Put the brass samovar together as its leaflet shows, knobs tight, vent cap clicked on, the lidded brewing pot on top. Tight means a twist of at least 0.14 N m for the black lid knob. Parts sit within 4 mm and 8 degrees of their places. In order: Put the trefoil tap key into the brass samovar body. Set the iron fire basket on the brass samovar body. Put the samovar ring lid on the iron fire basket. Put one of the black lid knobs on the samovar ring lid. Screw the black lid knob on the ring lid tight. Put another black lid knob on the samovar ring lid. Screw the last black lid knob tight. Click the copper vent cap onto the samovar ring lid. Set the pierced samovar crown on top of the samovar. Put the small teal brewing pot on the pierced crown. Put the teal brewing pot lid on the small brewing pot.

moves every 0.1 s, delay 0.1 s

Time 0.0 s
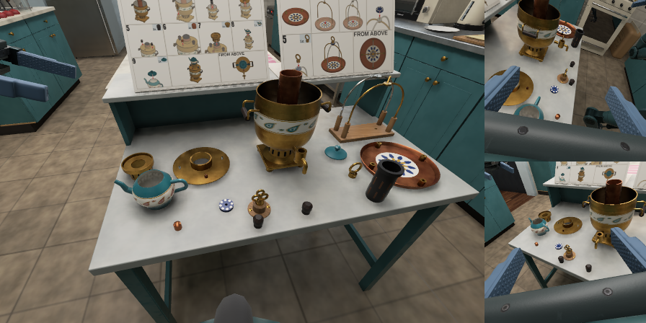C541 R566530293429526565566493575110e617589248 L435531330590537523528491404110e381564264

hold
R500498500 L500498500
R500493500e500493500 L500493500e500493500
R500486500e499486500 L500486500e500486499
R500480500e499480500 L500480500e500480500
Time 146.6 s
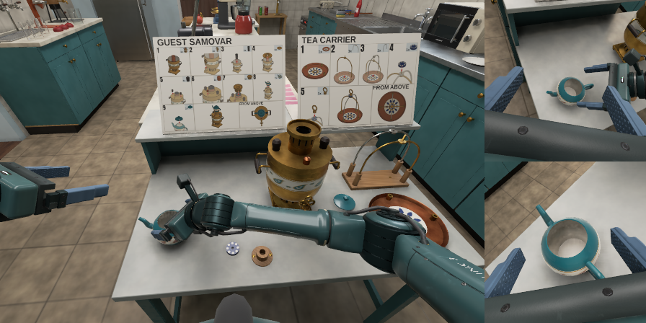C541 R454623337435563541554501584110e563584296 L427576322536557574590500456102e389594228

R500501500
R497509502500501500500
R493519505
R491523505
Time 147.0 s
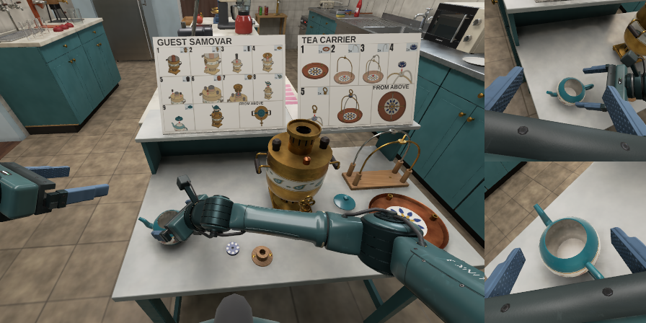C541 R453626338435563542555502583110e562585295 L427576322536557574590500456102e389594228

R492523505501500499500
R493521505
R493521505
R494517504
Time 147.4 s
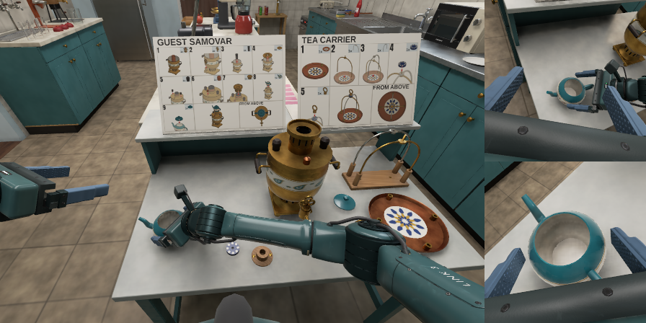C541 R449635340436564542555501583110e556588293 L427576322536557574590500456102e389594228

R496512502
R498506501
hold
hold
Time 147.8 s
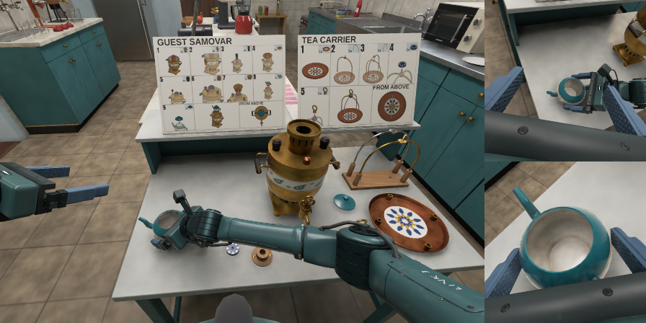C541 R448640341436564542555500583110e552589292 L427576322536557574590500456102e389594228

R500499500500500500482
hold
hold
hold
hold
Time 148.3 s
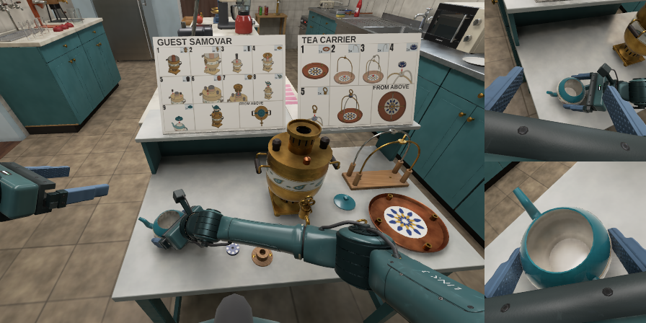C541 R448640341436564542555501583103e552589292 L427576322536557574590500456102e389594228

hold
R501487500
R503473501e510489510
R512465502e520485513
R525465503500499500500e531484512
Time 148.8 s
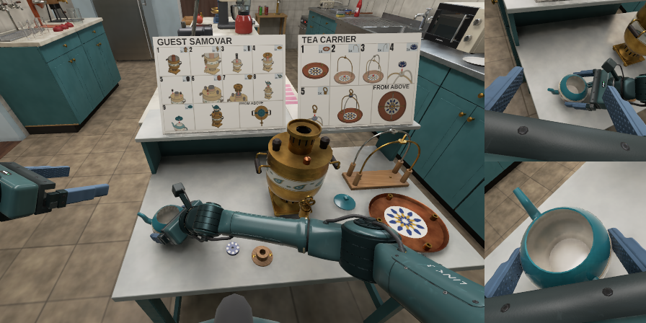C541 R449632341436564542555500583103e554587293 L427576322536557574590500456102e389594228

R534464503e539482510
R538463504500498501500
R541464504
R541465504500498500500
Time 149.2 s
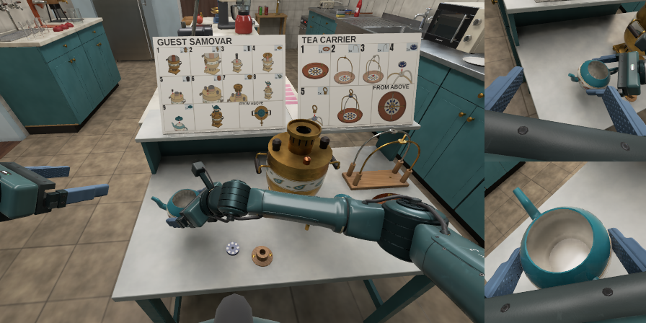C541 R464617343435564541554501584103e570579298 L427576322536557574590500456102e389594228

R541464504
R541462505500498500500
R541464505
R542463505500498500500e539470492
